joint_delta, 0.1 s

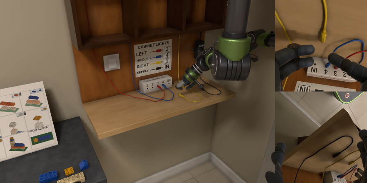R joints 2 -15 106 -4 -56 -140, 430 -187 80, 4 35 -94, -83 53 16, 126, tips 0 -75 146, 12 74 147, -12 74 147. L joints -31 -12 94 -46 -89 -34, 441 144 55, 53 2 -85, -15 99 -6, 21, tips 0 20 130, 12 -19 131, -12 -19 131. Torso joints 845. Base. Camera -464 768 590, 83 -33 -45, -39 -92 -4

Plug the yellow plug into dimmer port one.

L513514490515492460503t500502500i500500500m500499500 B500500500
